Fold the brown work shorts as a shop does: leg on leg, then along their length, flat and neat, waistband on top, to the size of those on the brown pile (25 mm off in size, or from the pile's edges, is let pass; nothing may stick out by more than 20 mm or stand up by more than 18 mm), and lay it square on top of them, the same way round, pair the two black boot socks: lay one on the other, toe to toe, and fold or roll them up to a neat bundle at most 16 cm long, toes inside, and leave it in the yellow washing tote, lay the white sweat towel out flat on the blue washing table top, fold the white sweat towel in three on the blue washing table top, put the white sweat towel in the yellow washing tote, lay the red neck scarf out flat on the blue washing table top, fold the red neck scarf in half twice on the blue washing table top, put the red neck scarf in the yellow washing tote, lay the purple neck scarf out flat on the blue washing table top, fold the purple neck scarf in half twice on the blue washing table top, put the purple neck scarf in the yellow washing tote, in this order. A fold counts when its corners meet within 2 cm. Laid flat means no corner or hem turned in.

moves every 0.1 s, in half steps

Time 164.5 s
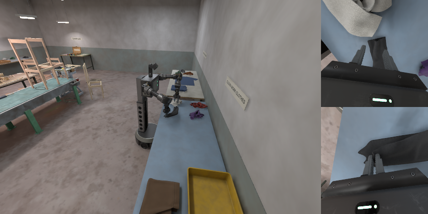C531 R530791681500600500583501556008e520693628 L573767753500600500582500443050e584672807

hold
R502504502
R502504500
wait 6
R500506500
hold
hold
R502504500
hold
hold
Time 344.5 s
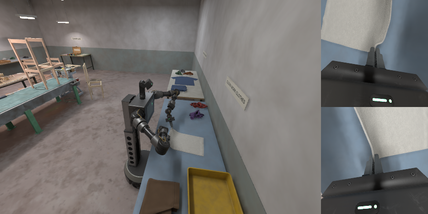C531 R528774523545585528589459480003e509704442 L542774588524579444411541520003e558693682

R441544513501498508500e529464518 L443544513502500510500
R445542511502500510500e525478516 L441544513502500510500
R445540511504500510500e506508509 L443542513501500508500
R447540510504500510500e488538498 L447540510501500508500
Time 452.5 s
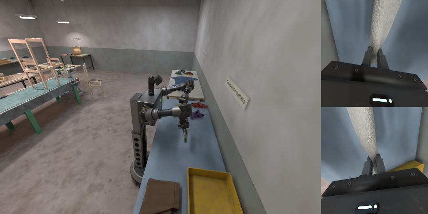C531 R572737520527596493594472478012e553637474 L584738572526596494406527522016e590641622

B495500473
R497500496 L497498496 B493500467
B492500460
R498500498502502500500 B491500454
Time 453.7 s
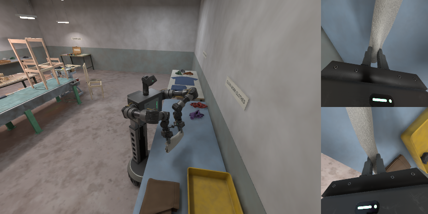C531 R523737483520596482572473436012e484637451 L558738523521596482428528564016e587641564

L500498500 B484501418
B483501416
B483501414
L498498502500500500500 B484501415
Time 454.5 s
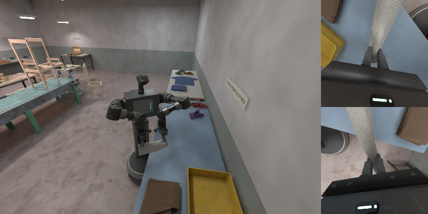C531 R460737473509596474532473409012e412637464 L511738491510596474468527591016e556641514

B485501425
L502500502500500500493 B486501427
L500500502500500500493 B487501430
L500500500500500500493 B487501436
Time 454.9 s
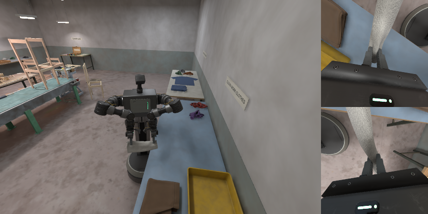C531 R434736480503596473511472405011e384637481 L487738486504596473489527596014e535641498

B488501440
L502498502 B490501447
B491501452
B491501457
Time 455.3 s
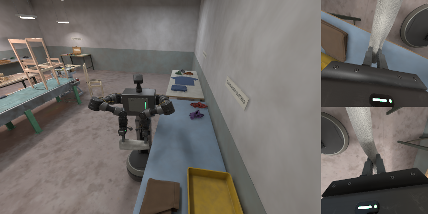C531 R414736488499596472495472404011e365637498 L468738486499596473505527596014e518641489

R502500500 B493501464
L502500502 B495501471
R502500500 B496501478
B497501485
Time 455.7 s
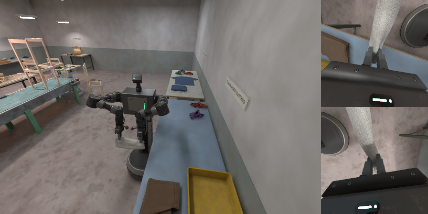C531 R404737494496596473486472405011e357637508 L457738487497596473513527595014e508641485

L504500499 B498501492
L504500499500500500500 B501501497
R502500500 B508501500
B516501500
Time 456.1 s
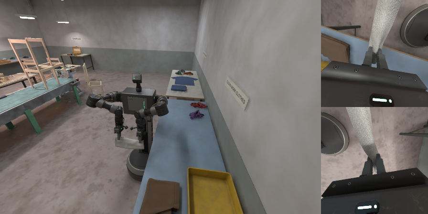C531 R404736494496596472485472405011e356637508 L457738487496596473514528595014e507641484

B525500498
B533500496
R497502494 B540500496
B547500497
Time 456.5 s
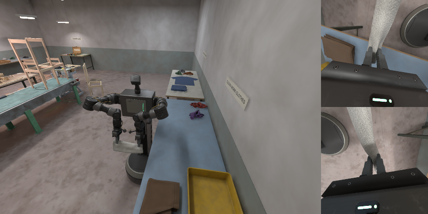C531 R402737480496596473485472405011e354637494 L455738473496596473514527595014e505641471

B553500497
B559500497
B564500498
B567500498
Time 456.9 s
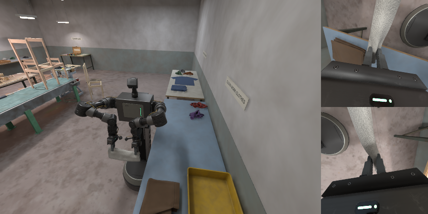C531 R398736456496596473485472405011e350637470 L451738448496596473514528595014e501641446

B569499498
B569499498
B571499500
B569500501
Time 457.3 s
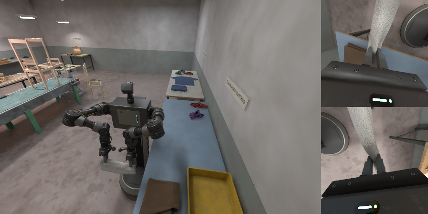C531 R393737426496596473485472405011e345637441 L446738418496596473514527595014e496641416

B569500500
B565499499
B561499499
B555500502
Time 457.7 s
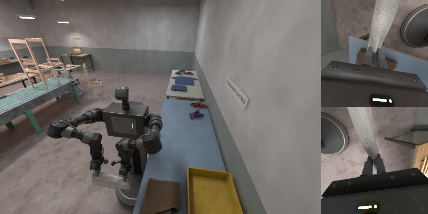C531 R388737397496596473485473405011e341637413 L441739389496596473515527595014e491641388

B550500503
B544500501
B537500500
B529500500
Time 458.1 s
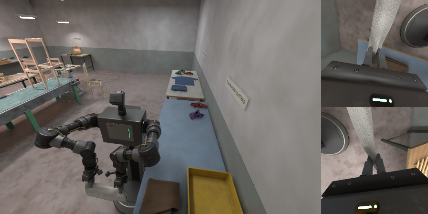C531 R386737378496596473485473405011e338637393 L439738371496596473514527595014e489641369

B521500500
B512500500
B505500501
B502500505
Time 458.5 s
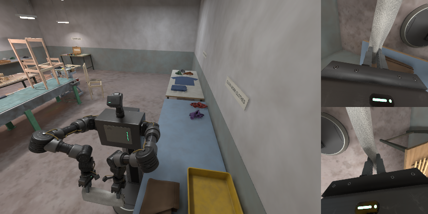C531 R385737372496596473485473405011e337637387 L438738364496596473514527595014e488641363

B502500512
B504500520
B505500527
B507500533
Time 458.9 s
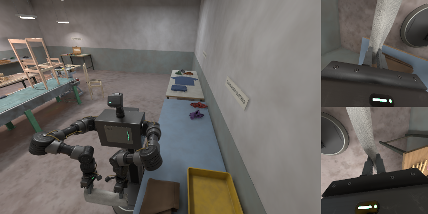C531 R390737369497596473490472404011e342637381 L443738364498596473509527596014e494641365

B509500539
R502498502 B510500546
R502500500500498502500 L502500502 B511500551
B513500556
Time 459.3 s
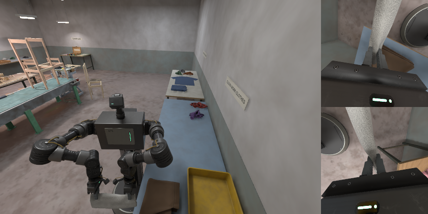C531 R405737361501596472502472404011e356637366 L458738363501596473497527596014e508641370

B514501563
R502500500500498500500 L504500499500498500500 B515501568
B516501571
B517501573
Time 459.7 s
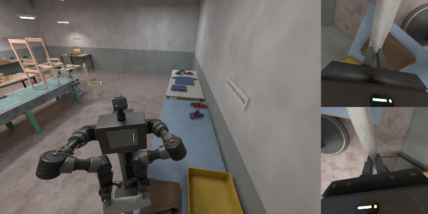C531 R429737352506596473522473406011e380637348 L481738365507596474477527594014e528641382

B517501578
B518501582
B518501581
R502498502 B519501584
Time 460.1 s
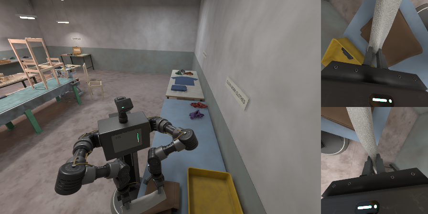C531 R459737348512596476544473414011e412637333 L507738374513596476456527586014e548641401

B519502586
B519502586
B519502584
B519502583
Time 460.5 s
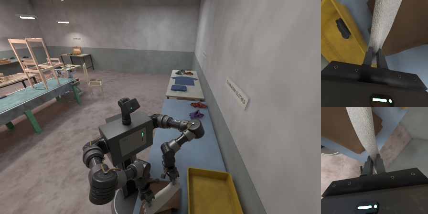C531 R492737353518596479564473429011e451637326 L532738390519596480435527571014e565641427

B518501580
B518501578
B517501576
B517501574
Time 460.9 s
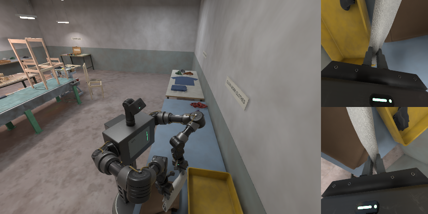C531 R520737364523596484579473446011e487637328 L550738409523596485420527554014e573641453

B515501568
R498500500 B514501564
B514501561
B513501554
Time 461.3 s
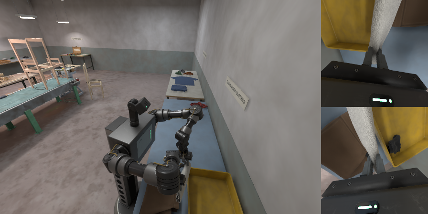C531 R541737379525596489589473462011e515637336 L561738428525596490411527537014e576641476

L500500498 B511501549
B509501542
R498498498 B508501535
B507501529
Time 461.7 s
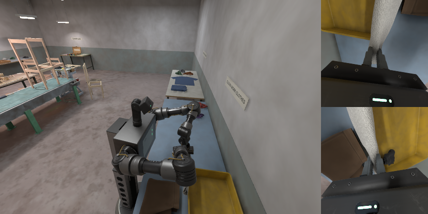C531 R553737390526596492593473474011e533637345 L567738442526596493407527525014e575641491

L498498498 B505501522
B503500514
R497500496 B502500508
hold
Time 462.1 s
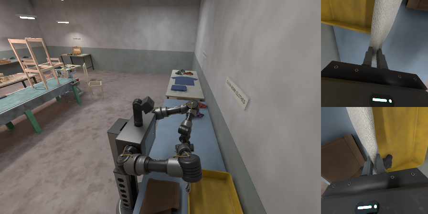C531 R557737394527596494594473479011e539637348 L568738447527596495406527521014e574641496

hold
hold
L500500500
hold
